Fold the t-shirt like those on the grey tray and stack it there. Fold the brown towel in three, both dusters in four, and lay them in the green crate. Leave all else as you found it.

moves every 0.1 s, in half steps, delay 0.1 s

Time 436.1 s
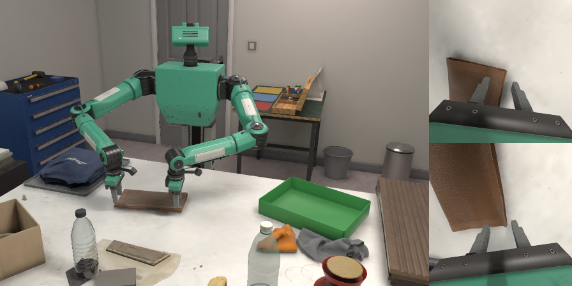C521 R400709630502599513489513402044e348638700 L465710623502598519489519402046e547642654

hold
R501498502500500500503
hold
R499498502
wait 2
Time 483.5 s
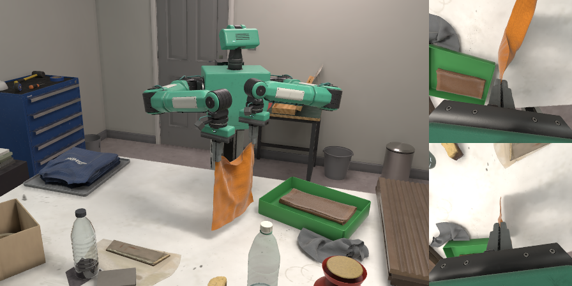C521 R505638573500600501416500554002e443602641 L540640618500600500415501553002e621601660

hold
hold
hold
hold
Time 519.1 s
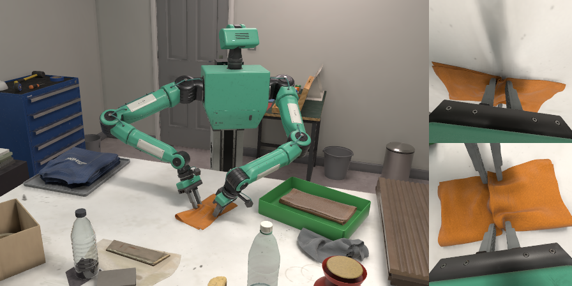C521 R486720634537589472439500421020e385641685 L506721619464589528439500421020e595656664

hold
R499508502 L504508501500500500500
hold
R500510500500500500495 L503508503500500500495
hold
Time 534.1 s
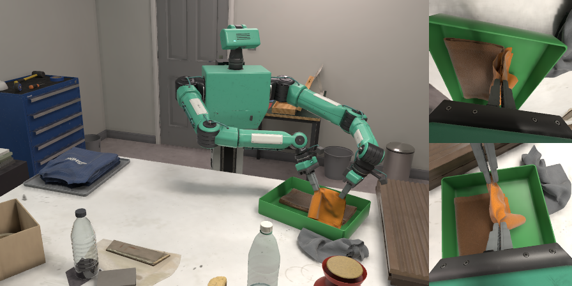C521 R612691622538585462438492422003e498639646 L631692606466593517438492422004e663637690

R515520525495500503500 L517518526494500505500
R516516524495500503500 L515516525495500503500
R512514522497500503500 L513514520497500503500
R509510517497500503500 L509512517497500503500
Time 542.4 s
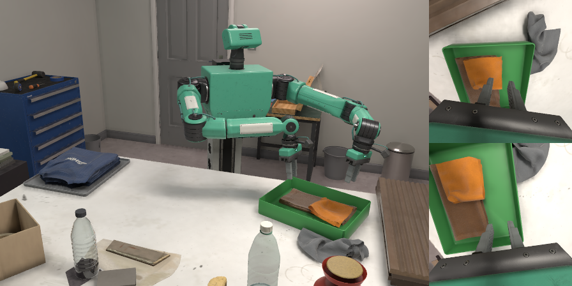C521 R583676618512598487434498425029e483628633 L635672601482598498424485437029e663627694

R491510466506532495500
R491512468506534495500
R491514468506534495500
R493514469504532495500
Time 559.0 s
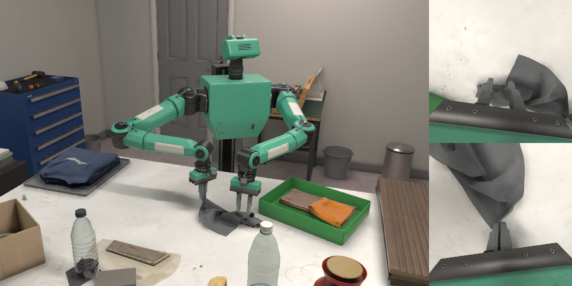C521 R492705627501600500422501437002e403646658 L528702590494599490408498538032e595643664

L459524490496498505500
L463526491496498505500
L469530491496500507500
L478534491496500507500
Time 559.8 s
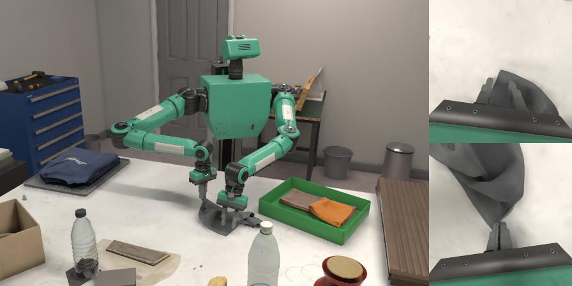C521 R492705627501600500422501437002e403646658 L517716585488598487407494537032e581650665

L501510502
hold
hold
hold
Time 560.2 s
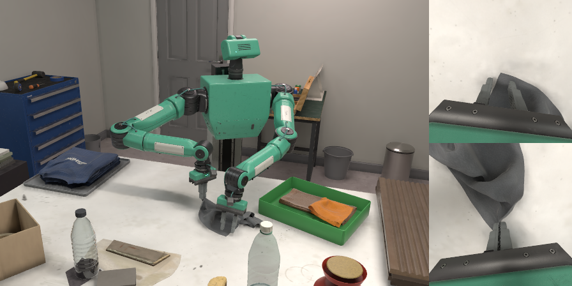C521 R492705627501600500422501437002e403646658 L516719585487598486408493538032e580651666

L501500502
L501502502
L499502502
L501502502
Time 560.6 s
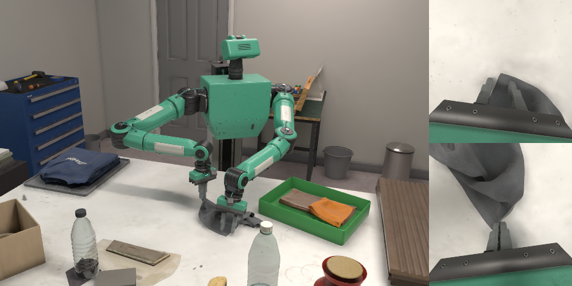C521 R492705627501600500422501437002e403646658 L516720585487598486408493538032e579651666

L501504502
L501504502
L499502504
L499502504
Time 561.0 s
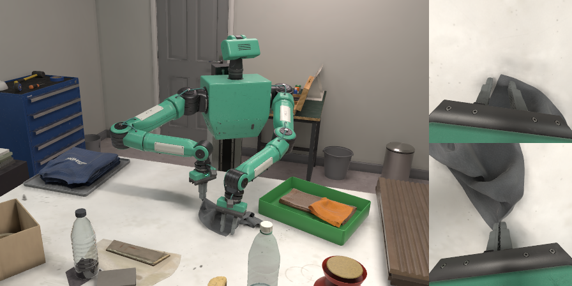C521 R492705627501600500422501437002e403646658 L516721584487598487408493538032e579652666

L499504502498500499495
L499504504
L496502505500500500492
L496500505
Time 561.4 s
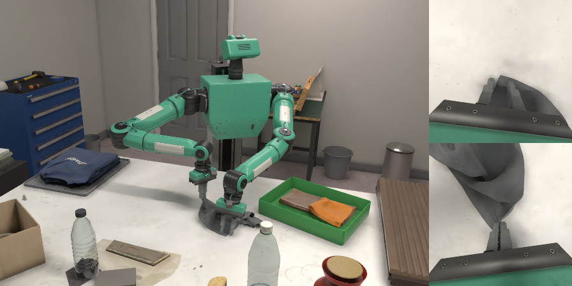C521 R492705627501600500422500437002e403646658 L516722584488598486407494537021e578652666

L492500506499500502492
L494502507
L496502505500500500495
L496502505
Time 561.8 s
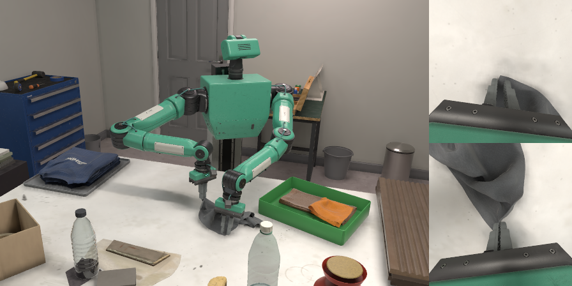C521 R492705627501600500422501437002e403646658 L514722585488598486408494538009e577652666

R502498501 L496502505502500501495
L496504505499500502495
L496504505
L500504506500500500500
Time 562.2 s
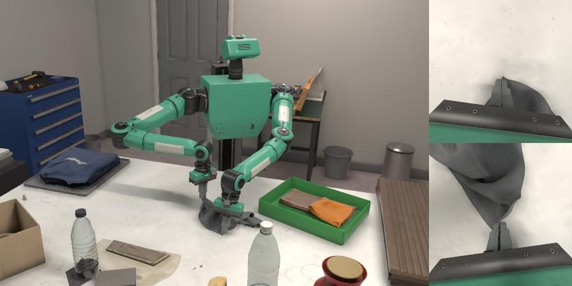C521 R492705627501600500422501437002e403646658 L513722585487598486408494538000e576652666

L501504504
hold
R501498502
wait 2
L503494505500500500508
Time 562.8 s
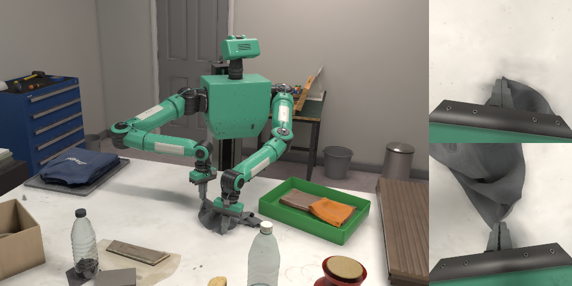C521 R492705627501600500422500437002e403646658 L513722585488598486408494538000e576652666

L502484507500498500520
L502478509497492495500
L499476510497488491510
L497482510498492493500
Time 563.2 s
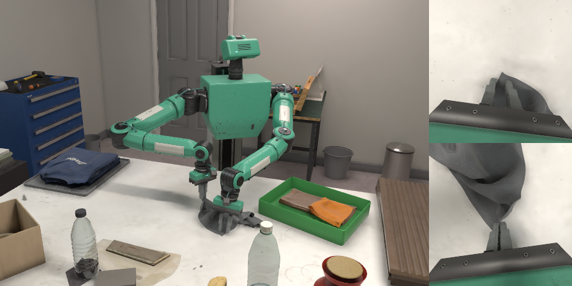C521 R492705627501600500422501437002e403646658 L513719586491598485406497534029e578650666

L498488508
hold
hold
hold
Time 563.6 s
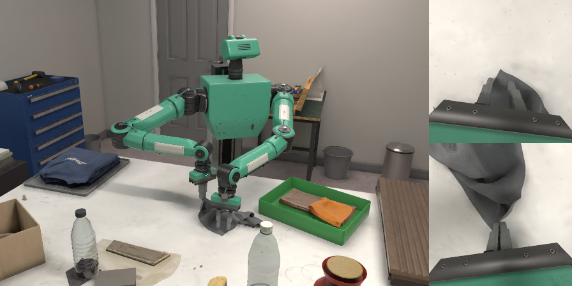C521 R492705627501600500422501437002e403646658 L512717587493598484405499532030e578650666

hold
L498500508500502500500
L495502511
L494504507500502500500
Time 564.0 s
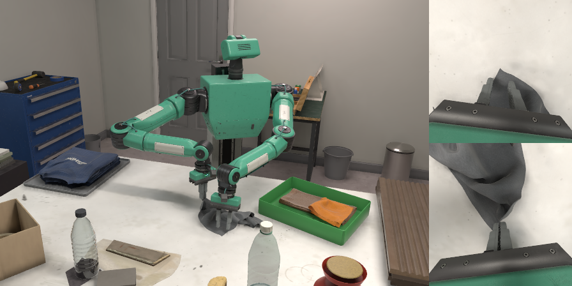C521 R492705627501600500422501437002e403646658 L512718588493598484406499533030e578650666

L497506503
L499504504
hold
hold
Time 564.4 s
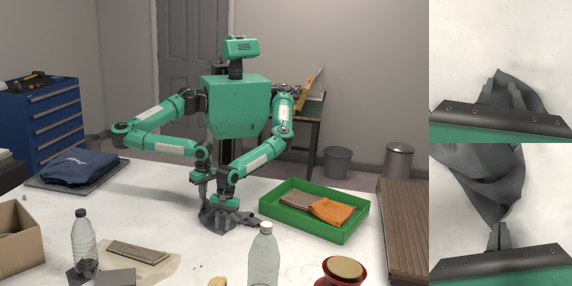C521 R492705627501600500422501437002e403646658 L511719588493598484406499533030e576650666

hold
L501500502
L501504502
L501504502
L501504502
L499504502
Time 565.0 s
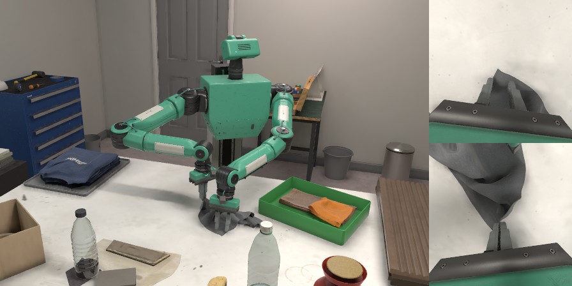C521 R492705627501600500422501437002e403646658 L511720588493599484406499533030e576651666

L499504502
L501504502
L501504502500500500492
hold
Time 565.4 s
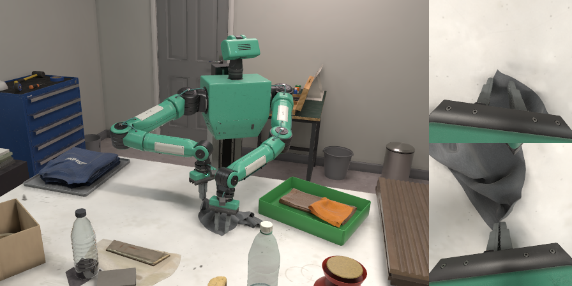C521 R492705627501600500422501437002e403646658 L511722588493599484406499533030e574652666

L501500502
L501502502
L501502502500500500492
L503504503
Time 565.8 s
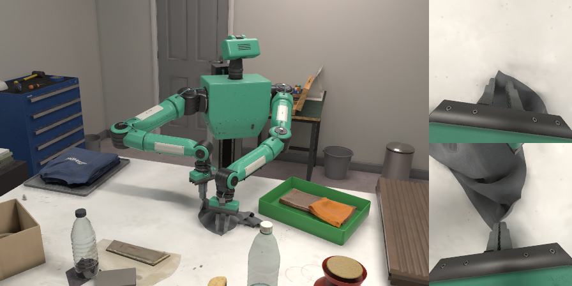C521 R492705627501600500422500437002e403646658 L511722587493599484406499533015e574651667

hold
L501504502
L501504502499500502494
hold
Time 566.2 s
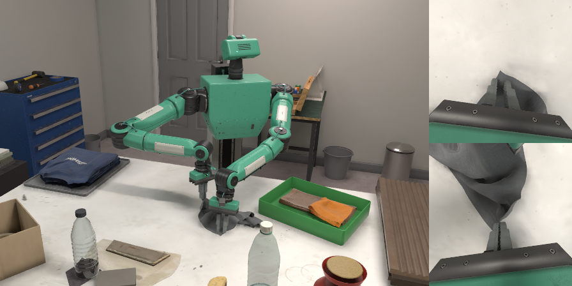C521 R492705627501600500422501437002e403646658 L511722587493598484406499534007e574652667

L503504503500500500495
hold
hold
hold
hold
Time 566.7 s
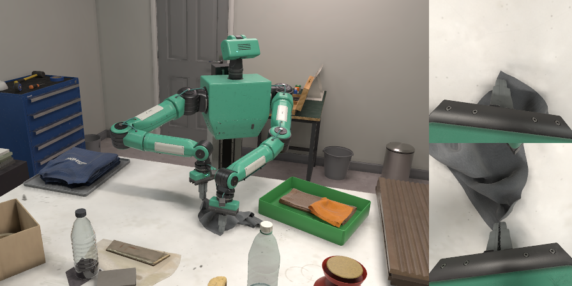C521 R492705627501600500422501437002e403646658 L511722587493598484406499534000e574652667

L501506504
hold
L501504504
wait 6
L501506502
hold
L503504505
hold
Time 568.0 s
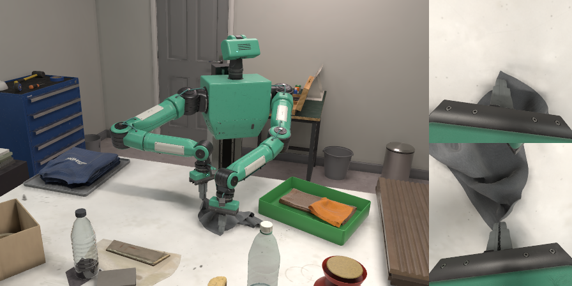C521 R492705627501600500422500437002e403646658 L511722587493598484406499534000e574652667

hold
L501506502
hold
L503504503
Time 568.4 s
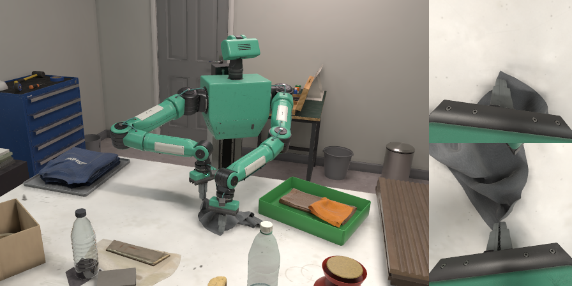C521 R492705627501600500422500437002e403646658 L511722587493598484406499534000e574652667

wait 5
L503506503
hold
hold
L503504503
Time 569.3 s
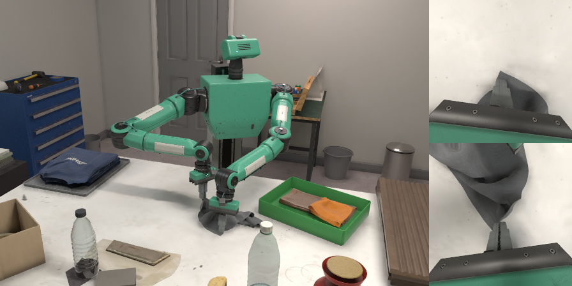C521 R492705627501600500422501437002e403646658 L511722587493598484406499534000e574652667

hold
hold
L503506503
hold
L503504503
hold
hold
L503506503
hold
L503504503
hold
hold
L503506503
hold
L503504503
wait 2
L503506503
hold
L503504503
hold
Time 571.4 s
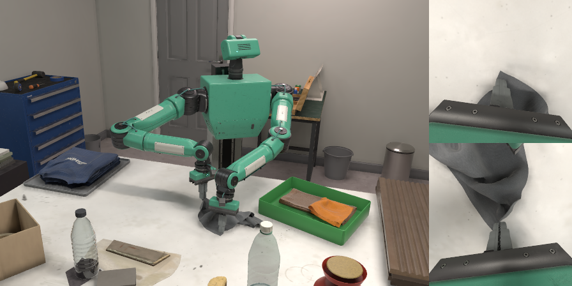C521 R492705627501600500422501437002e403646658 L511722587493598484406499534000e574652667

hold
L503506503
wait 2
L503496505500500500510
L504486507500500500528
L502478507504500501500
L500478508506500502516
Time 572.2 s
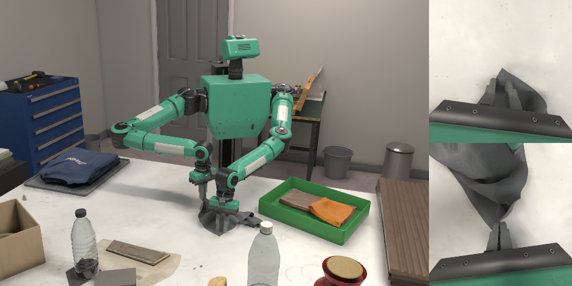C521 R492705627501600500422501437002e403646658 L511720588493599486406498534028e575650666

L497484510504500501500
L498488506
hold
L501496504
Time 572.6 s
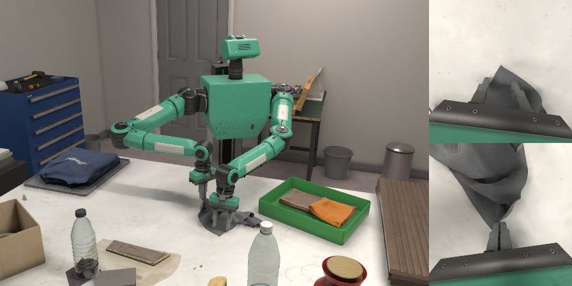C521 R492705627501600500422501437002e403646658 L510717589493599487406497534044e575649666

hold
hold
R501498502493496496500 L500498500
R501496502484494491500 L499498498498500499497
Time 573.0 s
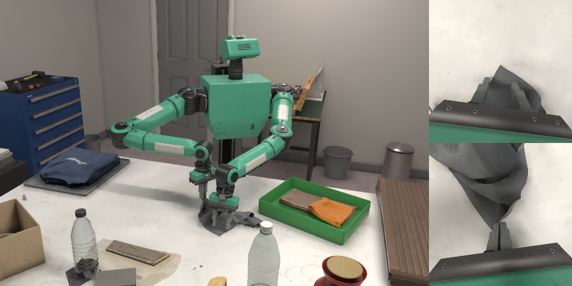C521 R492705627501600499423500437002e403646659 L510717589493599487406497533044e574649666

R499496504478494489500 L499498498496500499500
R501496502475492486500 L501498496496500499500
R502496501474492484500 L501498498496500501500
R501496502475492486500 L500500500
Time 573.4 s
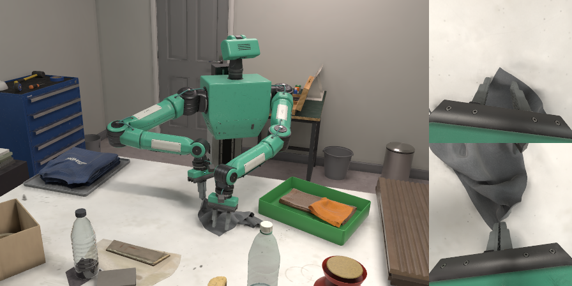C521 R492705627511598483426496433002e396645665 L510718587493599485406498534041e574649666

R501496502478492489500 L502502501498500499500
R501496502482494490500 L502504501
R501496502490498493500
hold
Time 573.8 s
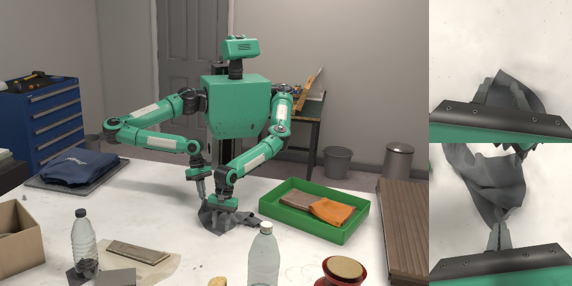C521 R492704627520593469429492430002e391645670 L509719587493599484406499534041e573650666

hold
hold
L501498502
L501502502
L501506502
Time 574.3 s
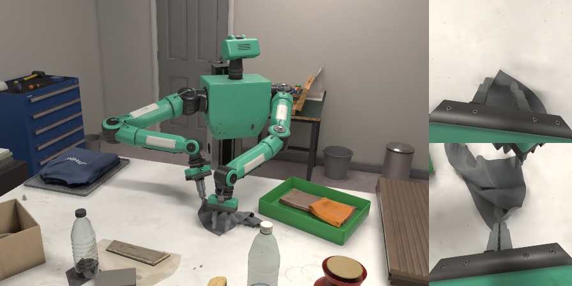C521 R492704627521593469429492430002e391645670 L509719586493598484406499534041e572650666

L501506502
L499506504
L499506502
L501506502
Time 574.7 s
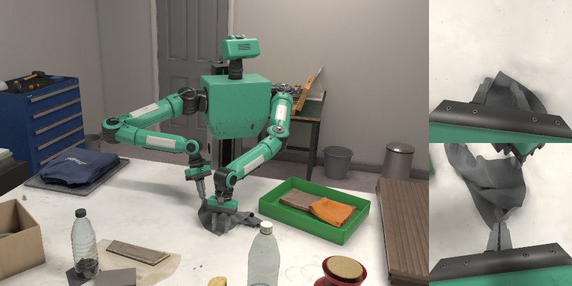C521 R492704627521593469429492430002e391645670 L509721586493598484406499534041e571651667

L503506503
L503506503500500500495
L503506503
hold
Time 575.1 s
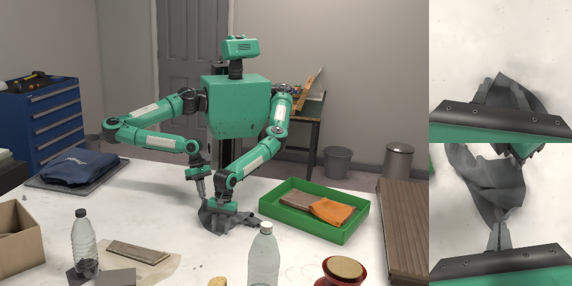C521 R492704627521593469429492430002e391645670 L509722586493598484406499534036e570651667

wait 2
L503508503
hold
L504506501
hold
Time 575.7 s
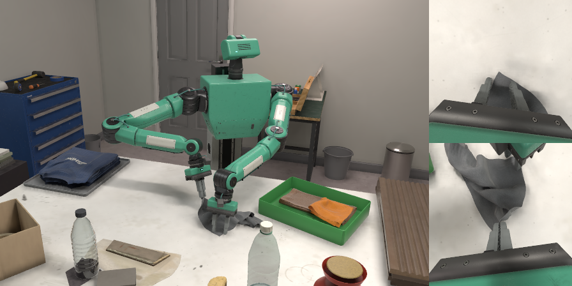C521 R492704627521593469429492430002e391645670 L509722586493599484406498534036e570651667

hold
L503506503
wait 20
L503508503
hold
L503506503
hold
hold
hold
hold
hold
hold
hold
L503508503
hold
L503506503
hold
hold
hold
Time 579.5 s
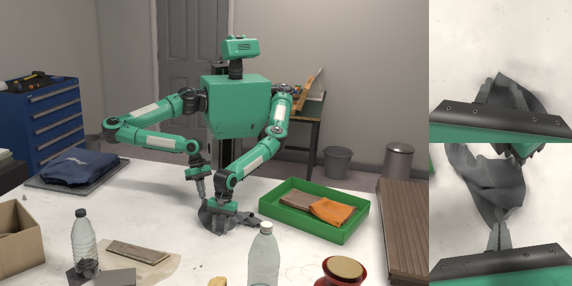C521 R492704627521593469429492430002e391645670 L509722586493599484406498534036e570651667

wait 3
L503508503498498499494
L503506503497498497500
L506506502497498495495
L506508502
L508508502499498498500
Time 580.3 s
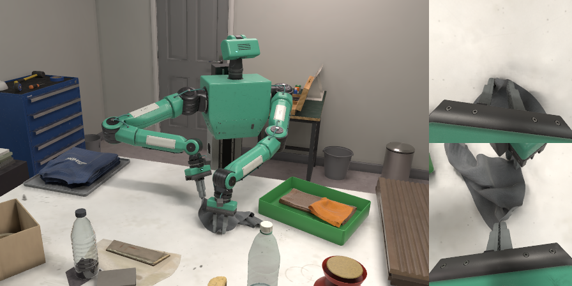C521 R492704627521593469429492430002e391645670 L509722586494598483406500533026e570651667

hold
L506508502499500498500
hold
hold
L506508502499500498493
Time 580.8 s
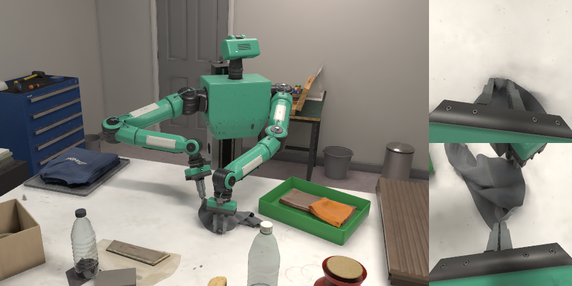C521 R492704627521593469429492430002e391645670 L509722586495598483405501532026e570651667

L508506502
L510506501501500498490
L510506501
L510506501500500500492
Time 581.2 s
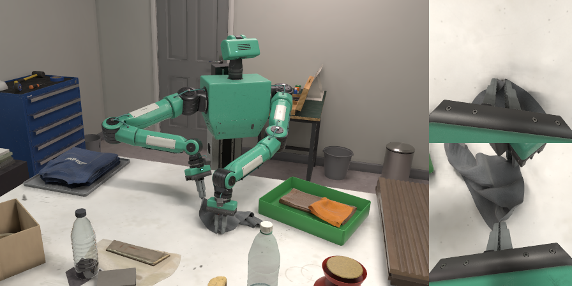C521 R492704627521593469429492430002e391645670 L510722586495598483405501533016e570651667

hold
L508506502
L510506501
hold
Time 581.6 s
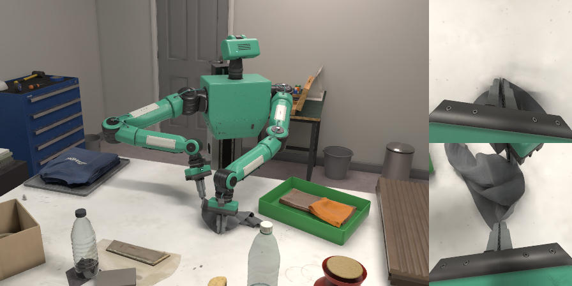C521 R492704627521593469429492430002e391645670 L510722586495598483406501533007e571651667

hold
hold
hold
L505504504
hold
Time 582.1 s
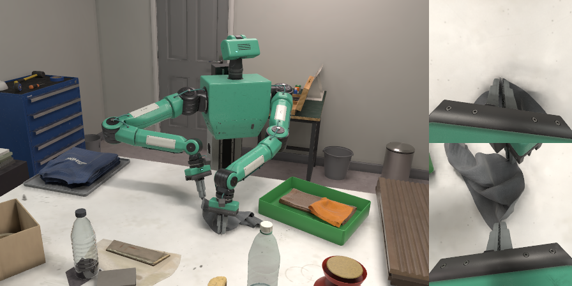C521 R492704627521593469429492430002e391645670 L511722586495598483406501533007e572651667

hold
L505502504
L507498504
L509494505498498499495
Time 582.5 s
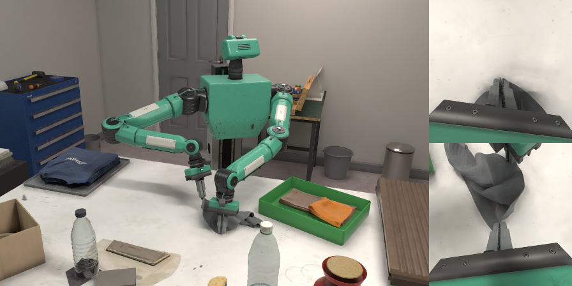C521 R492704627521593469429492430002e391645670 L511722586495598483406501533006e572651667

L509490505
L508484507500500500500
L508480507
L508474507
